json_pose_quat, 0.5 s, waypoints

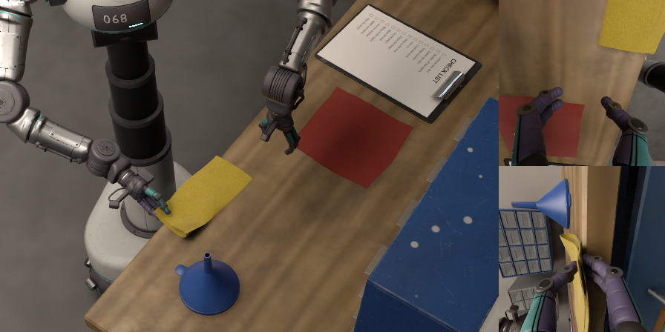R 426 26 904, 74 62 -24, -12 -23 -97, 2, tips 0 -8 97, 8 5 98, -8 6 98. L 349 272 976, 0 0 -100, -71 -70 0, 42, tips 0 27 96, 8 -26 97, -8 -26 97. Camera 1336 5 2312, -57 12 -81, 19 98 1
{"right": {"position": [0.426, 0.026, 0.904], "rotation": [0.544, -0.730, 0.297, -0.289], "gripper": 0.002, "thumb": [0.000, -0.008, 0.097], "index": [0.008, 0.005, 0.098], "middle": [-0.008, 0.006, 0.098]}, "left": {"position": [0.349, 0.272, 0.976], "rotation": [0.001, 0.923, -0.385, 0.001], "gripper": 0.042, "thumb": [0.000, 0.027, 0.096], "index": [0.008, -0.026, 0.097], "middle": [-0.008, -0.026, 0.097]}}

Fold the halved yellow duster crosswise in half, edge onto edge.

{"right": {"position": [0.424, 0.029, 0.924], "rotation": [0.506, -0.756, 0.190, -0.370], "gripper": 0.000, "thumb": [0.000, 0.006, 0.091], "index": [0.008, -0.008, 0.093], "middle": [-0.008, -0.006, 0.094]}, "left": {"position": [0.350, 0.272, 0.976], "rotation": [0.000, 0.923, -0.385, 0.000]}}
